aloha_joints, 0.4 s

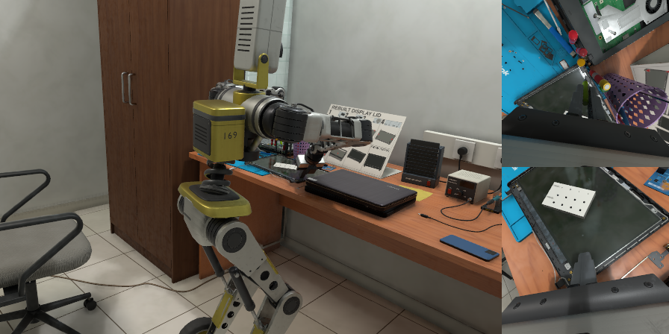R joints 81 -3 -112 77 -98 28 7, 427 200 772, 13 63 -77, 98 -21 -1, 0. L joints 89 65 -92 63 -87 79 -122, 511 506 873, 15 -3 -99, 86 -49 14, 10. Torso joints 342. Base. Camera -632 -1185 1320, 48 83 -29, 87 -49 4
[1.556, 1.134, -1.609, 1.103, -1.518, 1.375, -2.121, 0.09, 1.421, -0.045, -1.947, 1.336, -1.706, 0.488, 0.118, 0.00, 0.342, 0.000, 0.000, 0.000]

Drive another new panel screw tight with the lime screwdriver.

[1.604, 1.136, -1.673, 1.112, -1.494, 1.364, -1.141, 0.00, 1.423, -0.049, -1.955, 1.331, -1.698, 0.486, 0.116, 0.00, 0.341, 0.000, 0.000, 0.000]
